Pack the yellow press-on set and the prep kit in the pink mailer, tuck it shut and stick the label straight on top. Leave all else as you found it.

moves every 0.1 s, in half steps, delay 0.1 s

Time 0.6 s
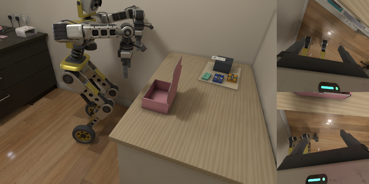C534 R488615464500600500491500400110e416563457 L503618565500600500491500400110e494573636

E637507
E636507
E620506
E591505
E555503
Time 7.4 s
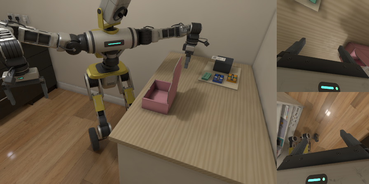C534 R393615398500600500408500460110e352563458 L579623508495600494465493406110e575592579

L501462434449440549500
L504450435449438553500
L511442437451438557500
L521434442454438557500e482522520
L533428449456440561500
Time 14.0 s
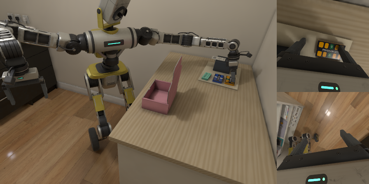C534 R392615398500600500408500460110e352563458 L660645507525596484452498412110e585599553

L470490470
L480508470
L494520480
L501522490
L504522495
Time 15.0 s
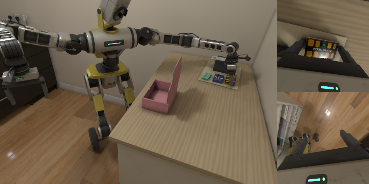C534 R393615398500600500408500460110e352563458 L656648501525596485452499412110e585600553

hold
hold
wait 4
L498498501500500500460
L498498501500500500460
L500500500500500500460
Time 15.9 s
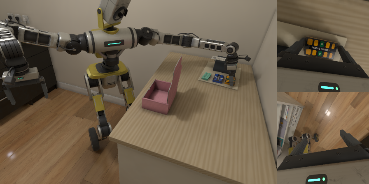C534 R393615398500600500408500460110e352563458 L656647501526596486453500412110e585600553

L500502500500500500490
L498490501500500500490
L493472504500500500490
L484444508
L472422509
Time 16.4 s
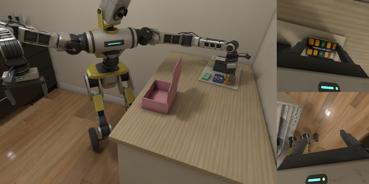C534 R393615398500600500408500460110e352563458 L654643502526596486453500412099e585599554

L459418504501500502500
L442432493501500504500
L424454481502498506500
L411470471503498508500
L404478466503498508500
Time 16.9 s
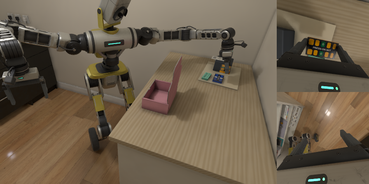C534 R393615398500600500408500460110e352563458 L642627501524596487453500412099e584592562

L402482465503498508500
L399484469503496508500
L397488476504496509500
L397492487503498508500
L398496499502498506500
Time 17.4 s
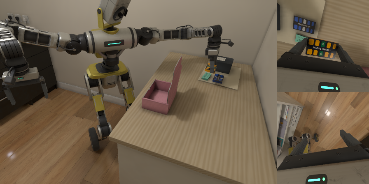C534 R393615398500600500408500460110e352563458 L612621492518598491456500410099e583590563

L397500512
L395504520501498504500
L396504524501498504500
L394504525501498504500e486480522
L396506524501498504500
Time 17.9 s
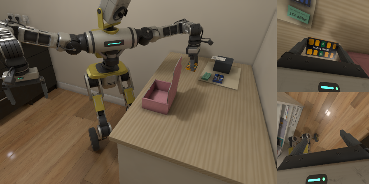C534 R393615398500600500408500460110e352563458 L585621497516598493458500409099e580582571

L397506523501496504500
L405506506
L419508480501498502500
L438510450500498500500e547602369
L455510426498498497500e534586354
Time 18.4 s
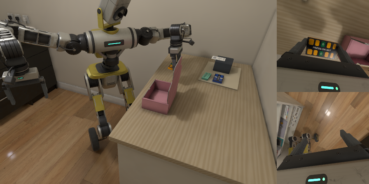C534 R392615398500600500408500460110e352563458 L560623498515599494460500408099e582587566

L465506413498500494500e518536362
L467506404497500492500e506504373
L465508401496498493500e494492381
L463510399496498493500e484484387
L463508399496500493500e480472398
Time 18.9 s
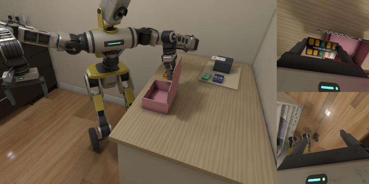C534 R393615398500600500408500460110e352563458 L550625473521597492461501408099e586597529

L465510398494500494500e475462409
L468508406494500494500e472460420
Re501498502 L474506426495500496500e474462440
L483504449496500498500e483474463
L492504474e492488484
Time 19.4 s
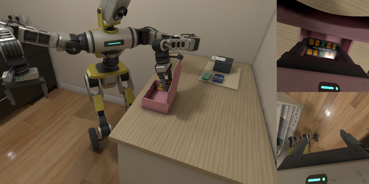C534 R392615398500600500408500460110e352562458 L542627450527596490462501408099e579588506

hold
hold
hold
L502518496e497496499
L505538489e501498502
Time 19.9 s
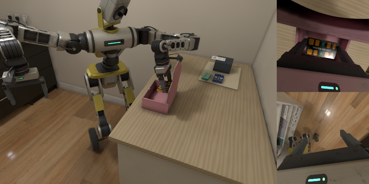C534 R393615398500600500408500460110e352562458 L541627448527596489462500407099e578586504

L507560488e499510498
L506574494
L503574498500500500500
L503556498
L500538500
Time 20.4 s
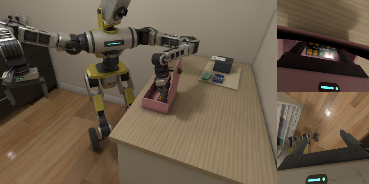C534 R393615398500600500408500460110e352562458 L543645446527596489462500407099e578590504

L500520500
L500508500
hold
L500502500
hold
L500502500500500500510
L500502500500500500509
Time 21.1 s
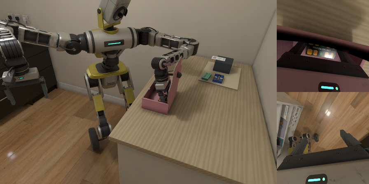C534 R393615398500600500408500460110e352562458 L543649446527596489462500407099e578593504

hold
hold
L500496500
L500480500
L500456500
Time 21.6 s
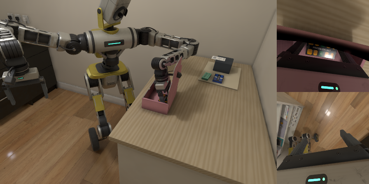C534 R393615398500600500408500460110e352562458 L543648446527596489462500407108e578593504

L500428500
L502410503
L507420524501500502500e509460520
L515444550502500503500
L524468575502500503500
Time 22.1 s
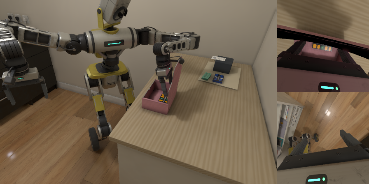C534 R392616398500600500408500460110e352562458 L544629450526596489462500407108e579585506

L528486592502502506500
L531494600503502508500
L530494602504500507500
L530492602503500505500
L532494601503502505500
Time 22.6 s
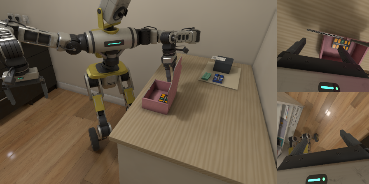C534 R393615398500600500408500460110e352562458 L552625475521597491461500408108e586585530

L531494600504502507500
L533494596504502507500
L547496584503502505500
L565500567502502503500
L582506551501502502500
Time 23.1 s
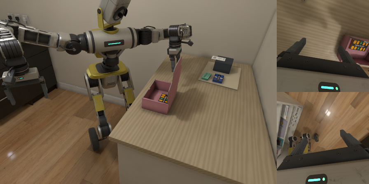C534 R392615398500600500408500460110e352562458 L562624500516598492459499409108e583588565

L593508538502504499500e465512567
Re498502501 L599508532502504499500e471514546
L601508531502504499500
L601508531
L601510531500504500500
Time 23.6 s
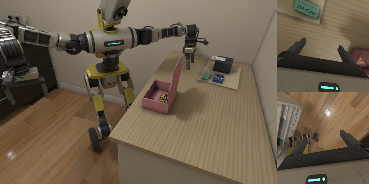C534 R393615398500600500408500460110e352563458 L588626510515599492456500410108e574591582

L602510530500504500500
L599512529501504497500
L583524523e499504496
L565536514
L538542503
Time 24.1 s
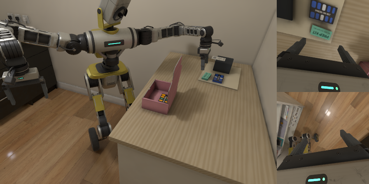C534 R393615398500600500408500460110e352563458 L612630517515599492453500412108e572591585

L516538499
L505522497500502500500
L502508499
hold
hold
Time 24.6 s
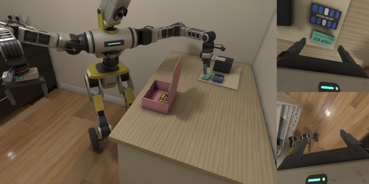C534 R393615398500600500408500460110e352563458 L616637517515599492452500412108e572591584

L503512498499508498500
L507528496500514500500
L508540497500514500500
L508546497500510500500
L506538498
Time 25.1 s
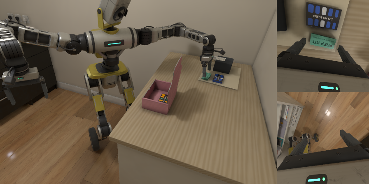C534 R393615398500600500408500460110e352563458 L617643516514598490445500416108e573590584

L504524495500502500500
hold
L500502500
L501500502
hold
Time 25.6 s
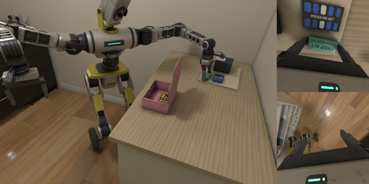C534 R393615398500600500408500460110e352563458 L618648516514599490444500417108e573590583

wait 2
L500500500500500500460
L500500500500500500460
L500500500500500500460
L500500500500500500490
L498488501500500500490
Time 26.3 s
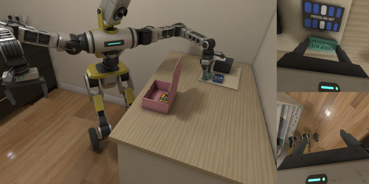C534 R393615398500600500408500460110e352563458 L618648516514599490444500417087e573590583

L495468503500500500490
L489444505500500500490
L482422505e493508507
L468420500500498500500
L449436493500496500500
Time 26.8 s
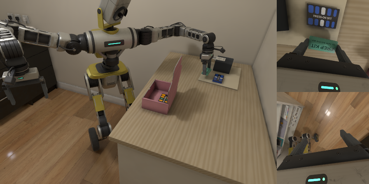C534 R393615398500600500408500460110e352563458 L616637517514598490444500417087e572591584

L428460483500494500500
L410478474500494500500
L401488471501492502500
L397494468501492502500
L398494467499492503500e514500478
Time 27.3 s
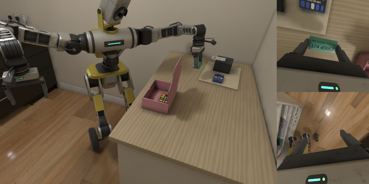C534 R393615398500600500408500460110e352563458 L596626512516598491448500414087e572591585

L398494467499492503500e522502468
L398494467501492502500
L397494466500492500500
L402496458498494501500
L413498446499494503500
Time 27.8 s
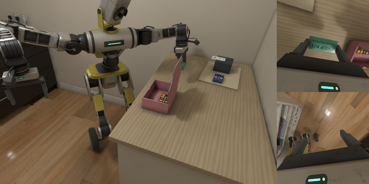C534 R393615398500600500408500460110e352563458 L568624504517598492455501411087e578589575

L423504432
L429508420501496502500e532482361
L435508414e517478361
L436506413498498501500e500480365
L436508413498498501500e489492370
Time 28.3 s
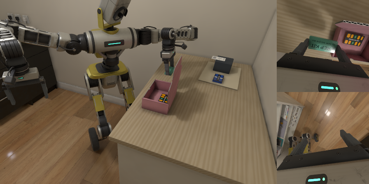C534 R393615398500600500408500460110e352563458 L550625488516598494459501409087e587585541

L439510413498498501500e478496378
L439510413498498501500e466494385
L438508412497498499500
L445506421497498499500
L458504441498498501500
